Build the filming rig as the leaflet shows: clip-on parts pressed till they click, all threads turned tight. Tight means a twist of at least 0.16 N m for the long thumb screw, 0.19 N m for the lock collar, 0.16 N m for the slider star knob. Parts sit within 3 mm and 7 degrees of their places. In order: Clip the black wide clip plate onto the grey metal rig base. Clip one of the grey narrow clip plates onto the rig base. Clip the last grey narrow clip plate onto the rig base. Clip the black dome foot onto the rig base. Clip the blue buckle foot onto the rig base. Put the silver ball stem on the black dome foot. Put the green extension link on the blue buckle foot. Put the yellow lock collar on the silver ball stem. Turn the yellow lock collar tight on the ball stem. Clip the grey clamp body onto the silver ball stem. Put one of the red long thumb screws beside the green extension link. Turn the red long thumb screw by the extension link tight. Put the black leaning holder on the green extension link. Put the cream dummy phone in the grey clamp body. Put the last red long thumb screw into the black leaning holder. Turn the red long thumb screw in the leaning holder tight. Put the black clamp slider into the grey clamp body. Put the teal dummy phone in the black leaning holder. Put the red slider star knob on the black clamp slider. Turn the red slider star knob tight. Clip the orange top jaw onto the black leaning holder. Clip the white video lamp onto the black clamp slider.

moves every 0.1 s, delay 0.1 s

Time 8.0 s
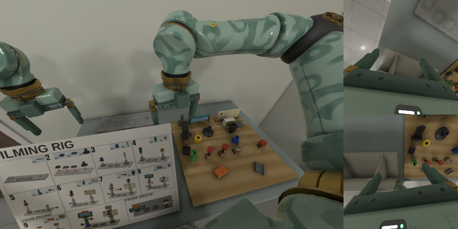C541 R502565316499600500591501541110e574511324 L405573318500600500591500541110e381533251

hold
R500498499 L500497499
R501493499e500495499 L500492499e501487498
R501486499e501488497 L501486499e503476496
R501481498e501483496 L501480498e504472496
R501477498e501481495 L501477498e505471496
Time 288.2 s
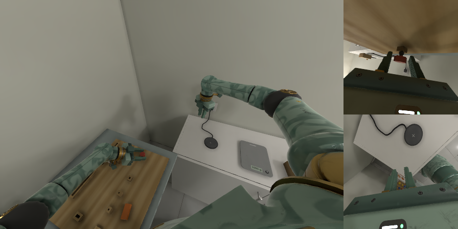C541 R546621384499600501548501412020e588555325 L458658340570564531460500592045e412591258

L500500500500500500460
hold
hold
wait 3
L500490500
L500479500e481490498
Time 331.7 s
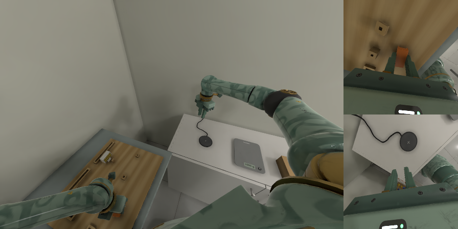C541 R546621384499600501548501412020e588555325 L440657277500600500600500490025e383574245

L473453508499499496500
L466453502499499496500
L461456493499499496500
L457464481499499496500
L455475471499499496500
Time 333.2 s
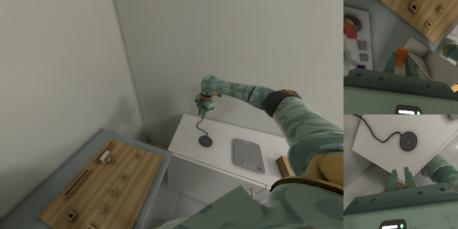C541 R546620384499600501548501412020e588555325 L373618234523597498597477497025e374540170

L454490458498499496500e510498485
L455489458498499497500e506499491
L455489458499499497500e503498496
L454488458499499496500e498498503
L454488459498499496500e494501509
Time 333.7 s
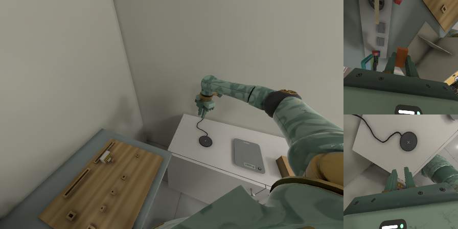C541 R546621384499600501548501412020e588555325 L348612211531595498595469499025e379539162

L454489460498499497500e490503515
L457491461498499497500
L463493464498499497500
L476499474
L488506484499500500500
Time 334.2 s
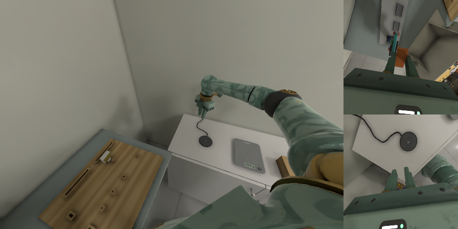C541 R546620384499600501548501412020e588555325 L326607191538592498592462501025e374541171

L496505492
hold
L500500500
hold
hold
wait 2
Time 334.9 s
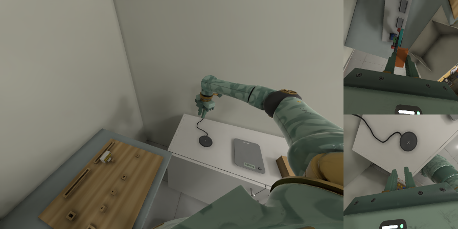C541 R546621384499600501548501412020e588555325 L324609188538592497592462501025e372542175

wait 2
L499507500
L499513501
L499515501500501500500
L499513500
L499507500
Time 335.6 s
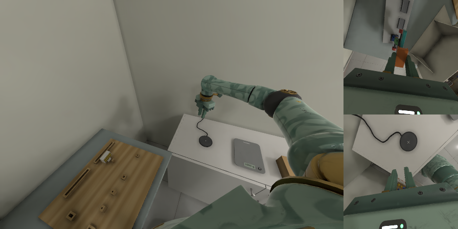C541 R546621384499600501548501412020e588555325 L324614188539592497592461501025e371543177

hold
L500500500
hold
hold
L502502500
L503504500501499499500
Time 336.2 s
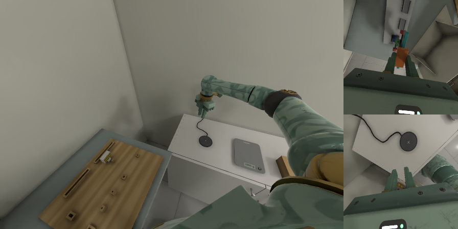C541 R546621384499600501548501412020e588555325 L323616188538592497592462501025e370543178

L503504499
L502504500
L502505500
L502505500
L503504499
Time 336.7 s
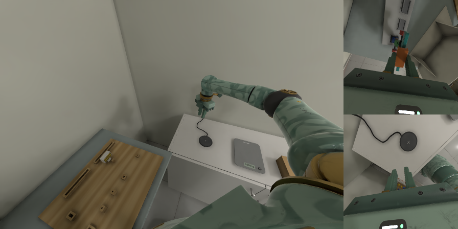C541 R546621384499600501548501412020e588555325 L325618188539592498592461501025e370543178

L503504499
hold
hold
L500502500
hold
hold
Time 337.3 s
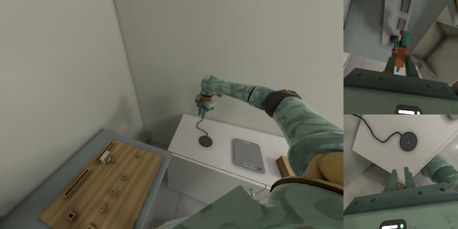C541 R546621384499600501548501412020e588555325 L325620188539592498592461501025e370543178

L501504500
L502506500
L503507500
L503509500
L503510500
L503510500
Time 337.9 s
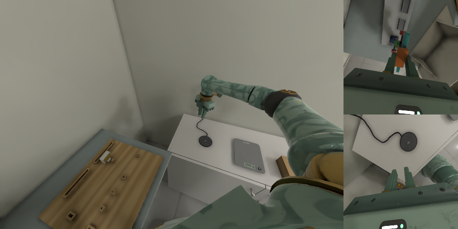C541 R546621384498600501548501412020e588555325 L325620188539592498592461501025e370543178

hold
L502510500
hold
hold
L500505500
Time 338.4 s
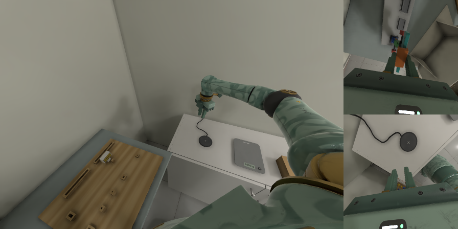C541 R546621384498600501548501412020e588555325 L325620188539592498592461501025e370544178

L499502500
L499501500
L500501500500500500515
hold
hold
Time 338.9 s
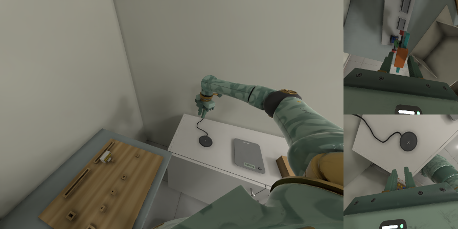C541 R546620384499600501548501412020e588555325 L325620188539592497592461501040e370544178

hold
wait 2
L498489500501501501530
L497478501502503501500
L506472505504510502500
L516474512507518503500
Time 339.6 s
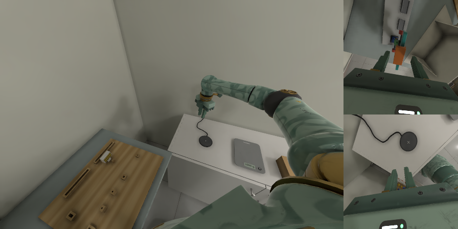C541 R546620384499600501548501412020e588555325 L325615188538592498592462499070e371542176

L523485528510524505500e515497472
L527499544511528505500e510502482
L528507552510530505500e504504493
L527510554509530506500
L526512553509530506500
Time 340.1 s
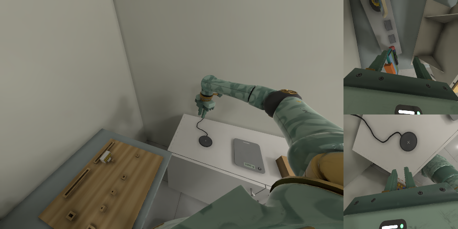C541 R546620384499600501548502412020e588555325 L337610206528596498584474452070e377541165

L526511552508530505500
L526511552507530505500
L527511553507530505500
L527510553506530506500
L528510552505530506500
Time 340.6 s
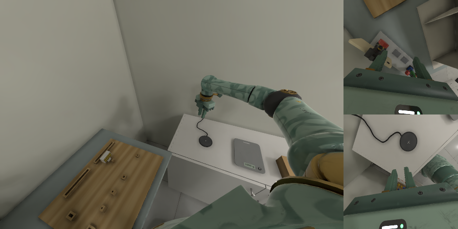C541 R546620384499600501548501412020e588555325 L351616235516599498545491411070e373542173

L528510552505530506500
L527510552504530506500
L526510552503530506500e489501548
L527510551502528506500e493503552
L527509552501521504500e497505554
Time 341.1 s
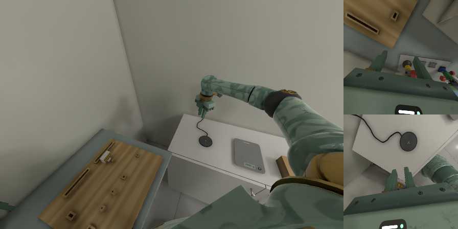C541 R546620384499600501548501412020e588555325 L366622264504600500488500401070e366543196

L528510551501512502500e501506555
L527510551501505501500e505505554
L528510551
L528509551
L529510551
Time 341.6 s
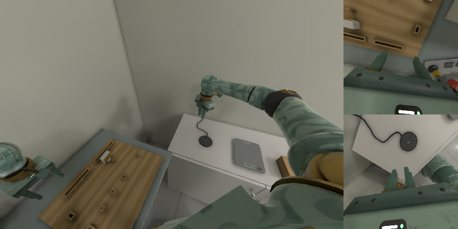C541 R546620384499600501548501412020e588555325 L382627293499600500466500406070e368546227

L529510551
L528510551
L527511551
L526512550
L521518540
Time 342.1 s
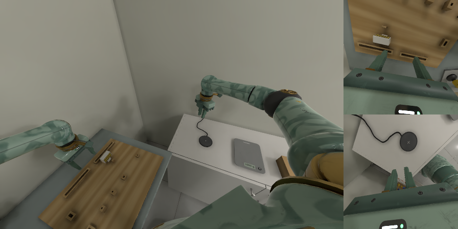C541 R546620384499600501548501412020e588555325 L398633322500600500467500406070e383553255

L515524527501500500500
L506525513
L500522503
L498513499
hold
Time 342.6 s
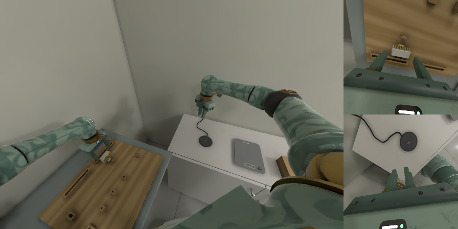C541 R546620384499600501548501412020e588555325 L405645335500600500466500406070e399563268

hold
hold
hold
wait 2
L500508499
L500517500
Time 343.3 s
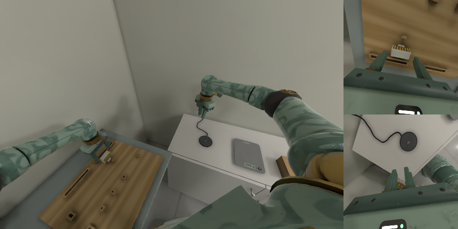C541 R546621384499600501548501412020e588555325 L405646335500600501467500406070e399564267

L500519500
L500516499
L500509499
L500503500500500500500
L500500500
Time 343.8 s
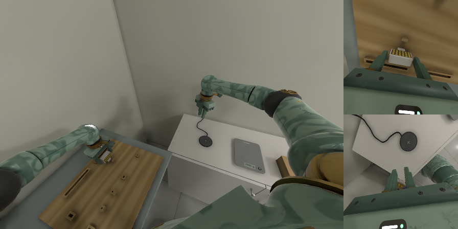C541 R546620384499600501548501412020e588555325 L405654334500600500466500406070e403569268

hold
L500499500500500500460
L500499499500500500460
L500499499500500500460
L500500500500500500490
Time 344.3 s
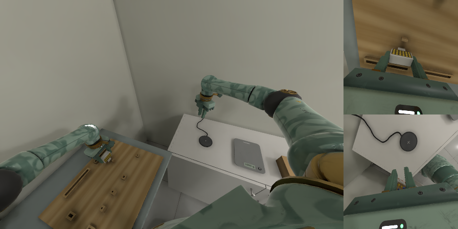C541 R546621384499600501548501412020e588555325 L405654334500600500466500406055e404569269

L500500500500500500490
L501500500500500500490
Le500496501
hold
hold
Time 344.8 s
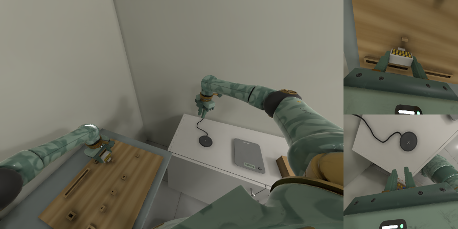C541 R546620384499600501548501412020e588555325 L405654335500600500466500406055e404568269

hold
hold
L494491492
L487481482500498500500
L478476471500496500500
L472474462500496500500
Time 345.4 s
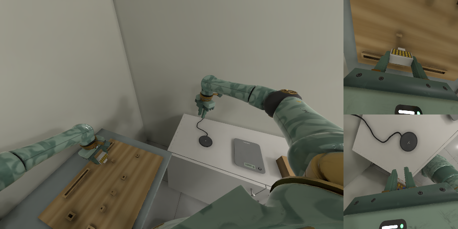C541 R546620384499600501548501412020e588555325 L401649329499600500468500405055e397565265

L469473457499495500500
L468473456499495500500
L467473456499495500500e468477455
L467473456499495500500e473477454
L467473456499495500500e478480453
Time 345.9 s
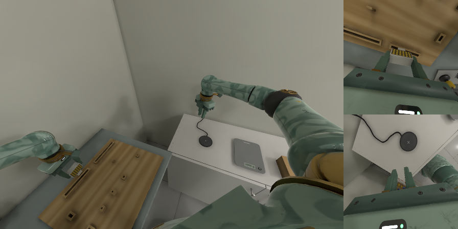C541 R546620384499600501548501412020e588555325 L384635307499600501477500403055e375553243

L467473456499495501500
L467473456499495501500
L467473456499495501500
L467473456500495501500
L467473456500495501500
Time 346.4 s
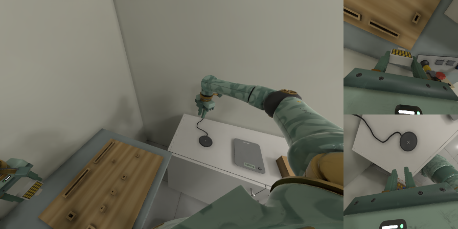C541 R546621384499600501548501412020e588555325 L366621283497600500486500401055e366544217

L467473456499494500500
L467474456499494500500
L467474456500495501500
L468474456500495501500
L470476459499495501500
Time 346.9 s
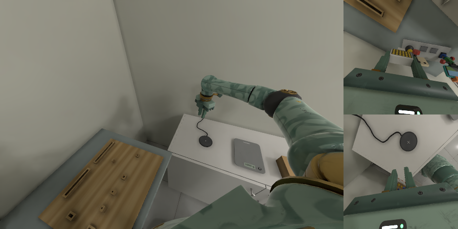C541 R546621384499600501548501412020e588555325 L348606259496600501496500400055e366541192

L473481463499496501500
L480491474
L488501485500499500500
L494503493
L499501498
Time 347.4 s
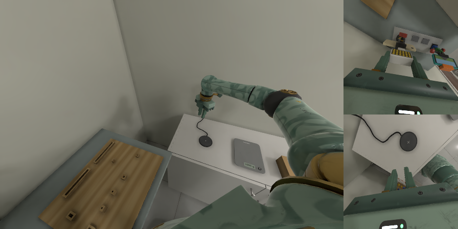C541 R546620384499600501548501412020e588555325 L337601245496600500501500400055e370541180

hold
hold
hold
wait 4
L501507501499500501500
L501514502499501501500
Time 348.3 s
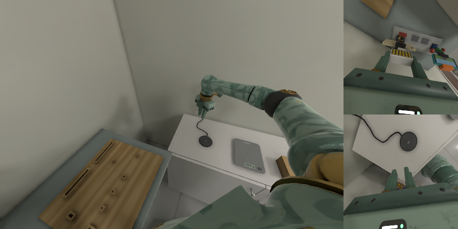C541 R546620384499600501548501412020e588555325 L337602245496600500501500400055e370541180

L501510502
L500503500
hold
hold
hold
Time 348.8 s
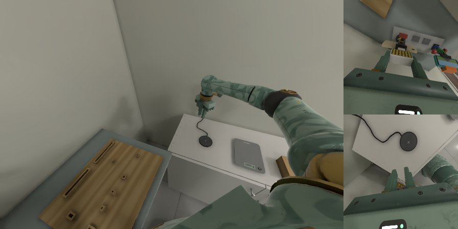C541 R546620384499600501548501412020e588555325 L337605246495600499500499400055e369541181

L500501500499500500500
L500503500
L501505500
L501505499
L500504499
L500504500
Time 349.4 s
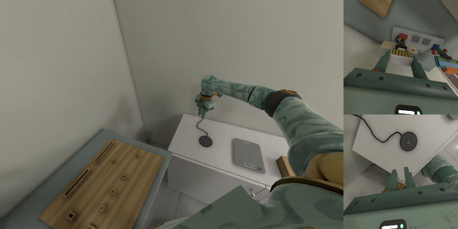C541 R546620384499600501548501412020e588555325 L337608246495600498500498400055e369542181

L500504500
L500504500
L500504500
L501504500
hold
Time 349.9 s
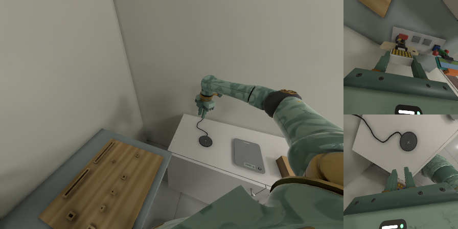C541 R546620384499600501548501412020e588555325 L337610246495600498500498400055e369542182

hold
hold
L500503499
L500506499
L500508499
L500510499
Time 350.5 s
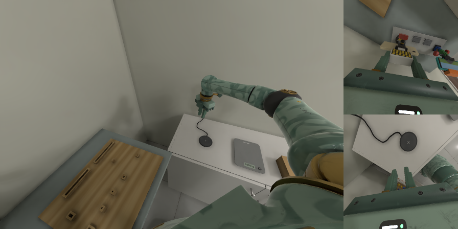C541 R546621384499600501548501412020e588555325 L337611246494600498500498400055e369542182

hold
L499511498
hold
hold
hold
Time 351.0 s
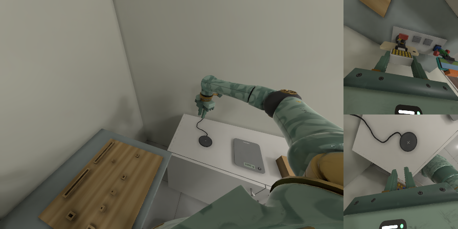C541 R546621384498600501548502412020e587555325 L336611246494600498500498400055e368542182

L500506499
L500501499
L500501499
L500501499500500499515
L501501499
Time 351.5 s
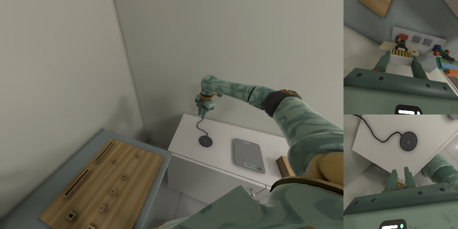C541 R546620384499600501548501412020e588555325 L337611246495600498500498400055e369542182

hold
hold
hold
hold
L501489500
L504480499
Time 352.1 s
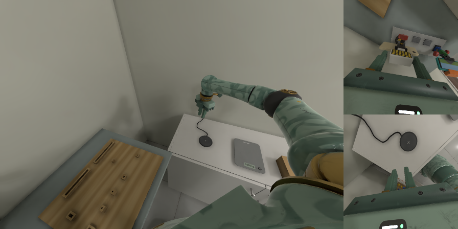C541 R546620384499600501548501412020e588555325 L337611246495600498500498400070e369542182

L512478496
L520480492
L527483489
Re500499500 L530485488e509504481
L526488490
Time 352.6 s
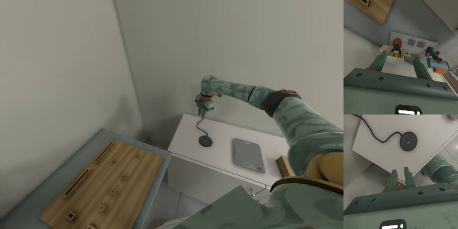C541 R546620384499600501548501412020e588555325 L347600242495600498500498400070e372541175

L519492493
L510497496
L503499499
hold
hold
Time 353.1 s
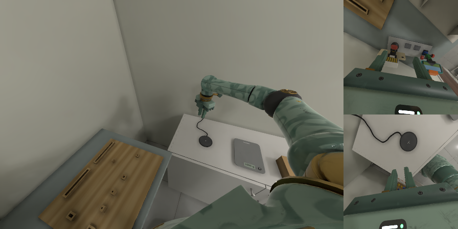C541 R546621384499600501548501412020e588555325 L354597239495600498500498400070e374543170

hold
hold
hold
hold
hold
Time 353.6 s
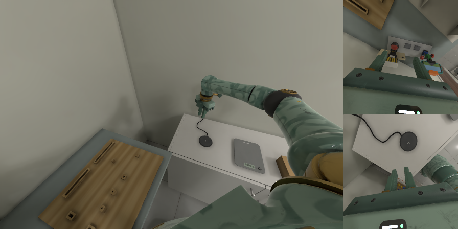C541 R546621384499600501548501412020e588555325 L354597239495600498500498400070e374543170

hold
hold
hold
hold
hold
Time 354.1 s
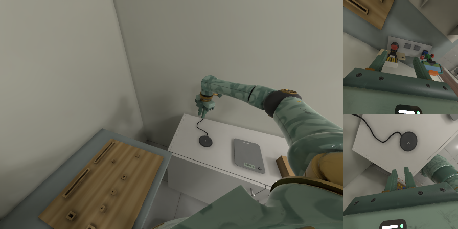C541 R546621384499600501548501412020e588555325 L354597239495600498500498400070e374542170

done
